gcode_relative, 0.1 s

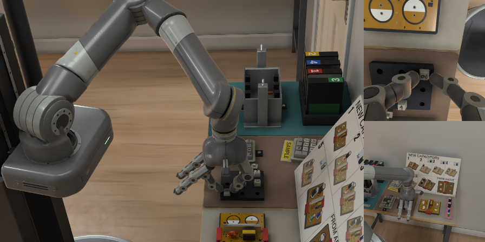R 500 83 41, 0 0 -100, -97 -23 0, 15, tips 0 -20 176, 30 124 157, 0 18 178, -30 123 159. Camera 812 -1008 1180, -28 73 -63, 95 30 -7

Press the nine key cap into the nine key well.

G91 G1 X0.2 Y0.1 Z-1.6 A0.0 B0.0 C0.0 S16.2
